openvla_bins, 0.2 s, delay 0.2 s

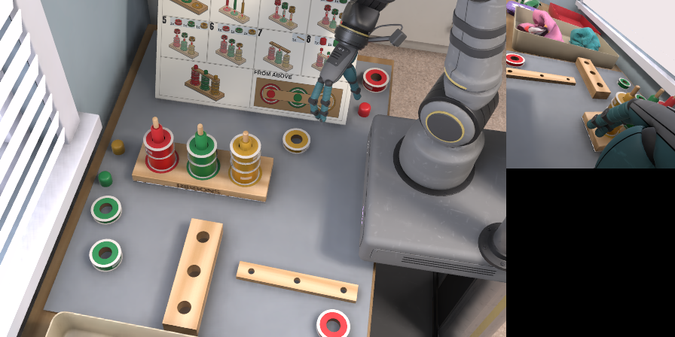R 163 -122 1213, 17 76 63, -82 46 -34, 78, tips 13 -6 105, 20 85 106, 5 85 105. Base. Camera 1848, 2 -56 -83

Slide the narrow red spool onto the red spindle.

148 125 148 125 132 132 246 128 128 128 128 128 128 128 128 128 128 128 128
